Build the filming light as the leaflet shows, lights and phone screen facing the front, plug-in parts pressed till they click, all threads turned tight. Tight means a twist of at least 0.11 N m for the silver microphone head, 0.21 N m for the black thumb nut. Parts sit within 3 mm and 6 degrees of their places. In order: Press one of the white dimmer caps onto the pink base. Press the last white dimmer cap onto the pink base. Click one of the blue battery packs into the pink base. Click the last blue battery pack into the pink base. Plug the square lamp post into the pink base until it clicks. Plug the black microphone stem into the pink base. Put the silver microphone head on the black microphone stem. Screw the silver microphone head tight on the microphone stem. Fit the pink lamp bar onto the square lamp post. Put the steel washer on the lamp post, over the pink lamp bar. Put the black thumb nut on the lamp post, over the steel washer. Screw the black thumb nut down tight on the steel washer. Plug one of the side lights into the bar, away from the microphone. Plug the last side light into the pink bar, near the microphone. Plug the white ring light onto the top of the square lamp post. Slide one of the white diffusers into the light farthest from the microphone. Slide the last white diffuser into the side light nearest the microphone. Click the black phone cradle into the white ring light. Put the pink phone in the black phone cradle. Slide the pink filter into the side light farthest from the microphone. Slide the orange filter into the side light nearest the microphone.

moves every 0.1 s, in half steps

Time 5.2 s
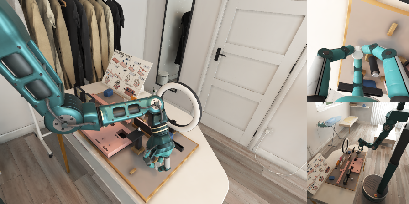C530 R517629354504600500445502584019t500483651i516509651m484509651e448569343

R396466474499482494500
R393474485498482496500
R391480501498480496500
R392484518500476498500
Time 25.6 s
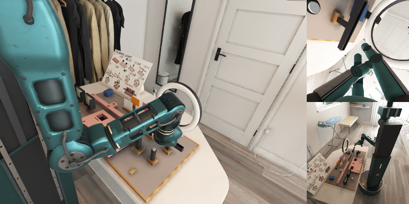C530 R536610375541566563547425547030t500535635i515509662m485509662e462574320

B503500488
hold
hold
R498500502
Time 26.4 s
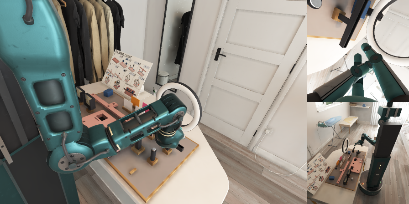C530 R536610374542566563548425546030t500535635i515509662m485509662e462574319

hold
R501502506502508504500
R505502515505518511500
R505506529506532523500
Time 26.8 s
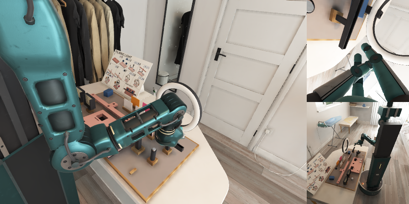C530 R537611376544567560556427540030t500535635i515509662m485509662e463574320

R506510539507544533500
R509510549508552537500
R509510555506556541500
R510514559501554546500
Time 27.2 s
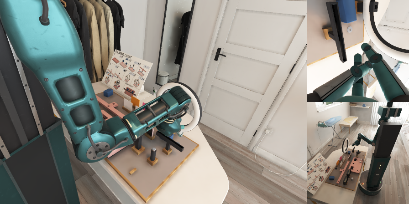C530 R539614387544578545585447508030t500535635i515509662m485509662e472573326

R514518560499552550500
R513528552495548550500
R510536543493546552500
R506540539493542550500
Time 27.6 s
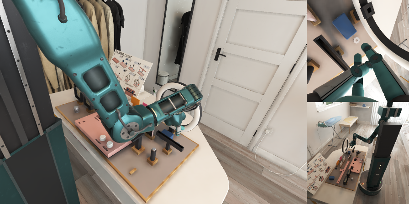C530 R541621398525593528595482476030t500535635i515509662m485509662e488567338

R505538535494538542500
R504530524495528530500
R505520515498516518500
R503510506
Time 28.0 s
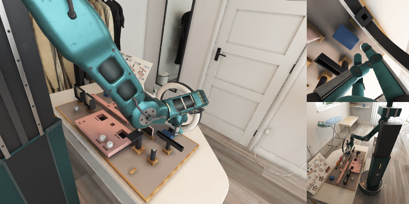C530 R541627403510597522591500459030t500535635i515509662m485509662e498561345

hold
R498500498500500500500
hold
R500500500
R500502500
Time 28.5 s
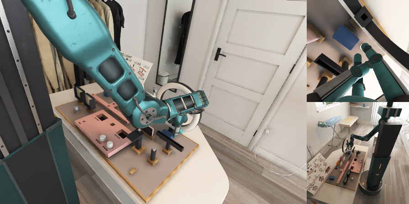C530 R541627403510597522591500459030t500535635i515509662m485509662e498560345

R500508500
R500516500
R502524500
R502528500502500500500
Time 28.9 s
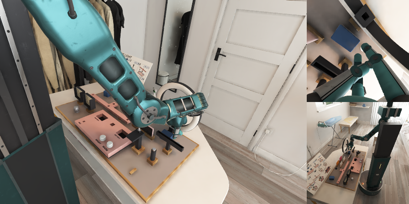C530 R541630403510597522591500459030t500535635i515509662m485509662e499560346

R502528500
R500526500
R500526500
R498524500
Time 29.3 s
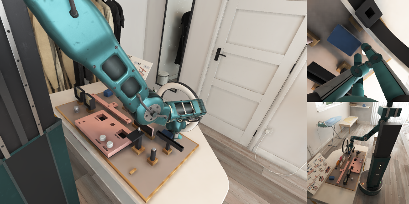C530 R541637403510597522591500459030t500535635i515509662m485509662e501558347

R494516503
R487508507
R483502510
R479500512
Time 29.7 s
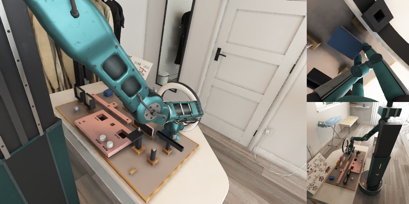C530 R539639404510597522591500459031t500535635i516509662m485509662e500559347

R477500512i501500500
R479500512
R483500510
R489500507i499499499
